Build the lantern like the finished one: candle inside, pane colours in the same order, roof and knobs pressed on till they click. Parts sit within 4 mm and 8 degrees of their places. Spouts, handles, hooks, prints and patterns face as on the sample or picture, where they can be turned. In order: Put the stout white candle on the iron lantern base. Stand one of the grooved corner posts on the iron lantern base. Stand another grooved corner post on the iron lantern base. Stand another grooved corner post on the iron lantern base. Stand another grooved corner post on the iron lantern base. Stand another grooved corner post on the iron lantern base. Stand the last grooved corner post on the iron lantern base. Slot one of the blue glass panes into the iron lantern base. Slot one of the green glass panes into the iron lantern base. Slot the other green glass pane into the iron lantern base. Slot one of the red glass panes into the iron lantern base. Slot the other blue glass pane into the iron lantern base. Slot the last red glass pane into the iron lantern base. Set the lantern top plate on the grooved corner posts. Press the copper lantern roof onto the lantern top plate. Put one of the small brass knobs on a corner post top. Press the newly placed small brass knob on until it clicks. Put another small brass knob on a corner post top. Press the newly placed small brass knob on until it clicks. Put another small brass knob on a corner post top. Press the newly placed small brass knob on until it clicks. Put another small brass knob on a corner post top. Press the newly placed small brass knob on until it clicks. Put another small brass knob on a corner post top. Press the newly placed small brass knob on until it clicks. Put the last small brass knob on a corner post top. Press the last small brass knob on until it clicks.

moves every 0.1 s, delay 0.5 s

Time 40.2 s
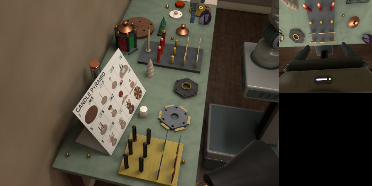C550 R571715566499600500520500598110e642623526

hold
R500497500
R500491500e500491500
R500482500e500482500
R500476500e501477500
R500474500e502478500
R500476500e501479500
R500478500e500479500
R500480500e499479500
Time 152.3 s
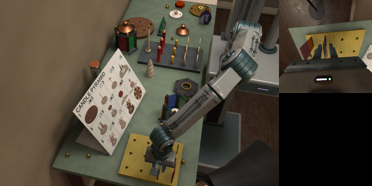C550 R521769376500600500403500524025e584665418

R500488501
R502475503500501500500
R506466515500507500500e515472507
R511464528500513500500
R515467537500517500500
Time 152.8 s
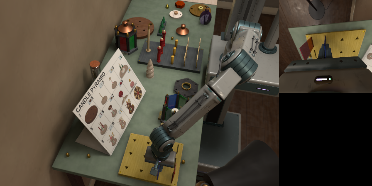C550 R521769376500600500403500524002e584665418

R517471540501519500500
R517475541501520500500
R516477540501519500500
R514481536500517500500e517475514
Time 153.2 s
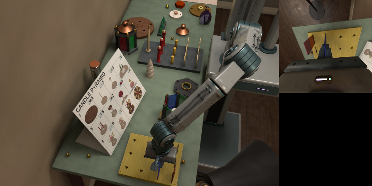C550 R522761379500600500404500528002e586659420

R512485530500514499500
R508490521501510499500
R506492516501508500500
R507491519500509500500
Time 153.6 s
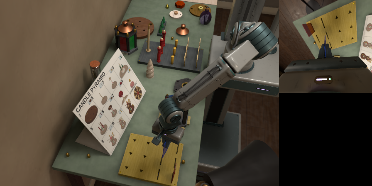C550 R528748394500600500414500551002e596642426

R511488526500512500500
R514484534500516500500
R515483538500518500500e518480519
R516483540501519500500
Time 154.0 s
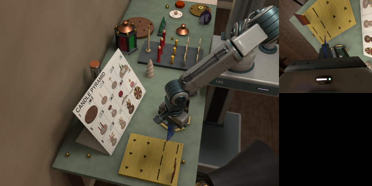C550 R533742406500600499426500567002e601633432

R516485540501519500500
R515489537501518500500
R513494531500515500500
R509500521500510500500
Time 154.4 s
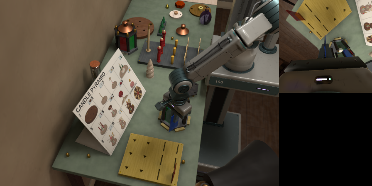C550 R537738415500600500437500577002e606627437

R505504512500506499500
R501504505
hold
hold
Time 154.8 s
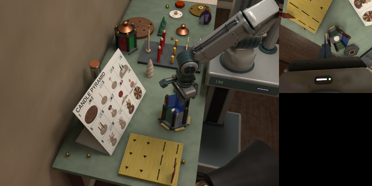C550 R544732432500600500460500592002e613619446

hold
hold
hold
hold
